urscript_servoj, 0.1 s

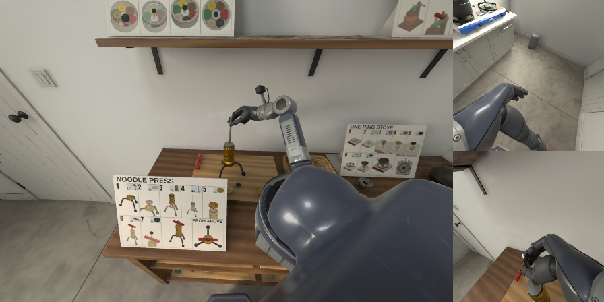R joints 84 59 -38 81 79 -77 30, 488 -517 345, 49 62 -61, 79 -61 0, 4, tips 15 38 124, 23 57 125, 6 58 125, -10 43 57, -22 42 52. L joints 99 85 -41 110 81 -106 107, 366 458 433, 61 -37 -70, -10 -91 40, 96, tips 15 12 123, 21 -106 124, 4 -106 125, -13 -107 122, -28 -104 102. Torso joints 598. Base. Head -47 40. Camera 90 -62 688, 52 -56 -65, -73 -69 0
servoj([1.4716, 1.0327, -0.6645, 1.4203, 1.3825, -1.3462, 0.5265]) # right
rq_move(243) # right
set_thumb([0.015, 0.038, 0.124]) # right
set_index([0.023, 0.057, 0.125]) # right
set_middle([0.006, 0.058, 0.125]) # right
set_ring([-0.010, 0.043, 0.057]) # right
set_little([-0.022, 0.042, 0.052]) # right
servoj([1.7253, 1.4843, -0.7129, 1.9168, 1.4170, -1.8523, 1.8656]) # left
rq_move(0) # left
set_thumb([0.015, 0.012, 0.123]) # left
set_index([0.021, -0.106, 0.124]) # left
set_middle([0.004, -0.106, 0.125]) # left
set_ring([-0.013, -0.107, 0.122]) # left
set_little([-0.028, -0.104, 0.102]) # left
set_torso([0.598])
set_base([0.000, 0.000, 0.0000])
set_head([-0.8142, 0.7001])

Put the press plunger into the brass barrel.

servoj([1.4726, 1.0137, -0.6688, 1.4223, 1.3753, -1.3390, 0.5153]) # right
rq_move(255) # right
set_thumb([0.016, 0.044, 0.122]) # right
set_index([0.023, 0.054, 0.124]) # right
set_middle([0.006, 0.055, 0.124]) # right
set_ring([-0.010, 0.042, 0.057]) # right
set_base([0.000, 0.000, 0.0002])
set_head([-0.8126, 0.7001])
